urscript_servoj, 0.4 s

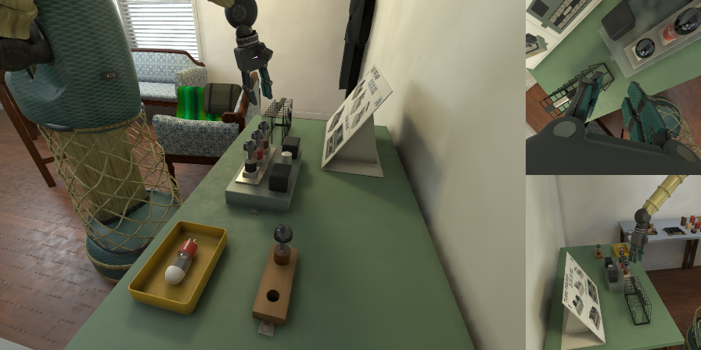R joints 143 -14 29 94 -1 -36 60, 725 189 216, 10 19 -98, -47 -85 -22, 42. Torso joints 576. Camera 1201 -476 440, -48 69 -54, 82 57 0
servoj([2.4902, -0.2434, 0.5010, 1.6475, -0.0156, -0.6272, 1.0457])
rq_move(158)
set_torso([0.576])

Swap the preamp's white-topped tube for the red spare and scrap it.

servoj([2.4196, -0.2512, 0.5539, 1.5476, 0.0810, -0.7278, 1.2638])
set_torso([0.574])
